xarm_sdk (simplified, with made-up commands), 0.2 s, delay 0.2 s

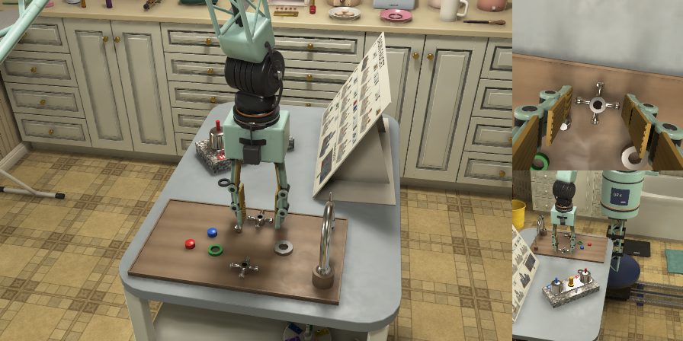R 736 -245 35, 0 0 -100, 3 -100 0, 69. Base. Camera -140 -466 765, 80 21 -56, 23 -97 -3
arm.set_servo_cartesian([735.7, -244.8, 34.8, 179.8, 0.0, 1.5])
arm.set_gripper_position(335)
base.move(0.0, 0.0, 0.0)

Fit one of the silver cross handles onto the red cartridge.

arm.set_servo_cartesian([735.6, -244.8, 34.9, 179.9, -0.2, 1.6])
arm.set_gripper_position(142)
base.move(0.1, 0.0, 0.0)
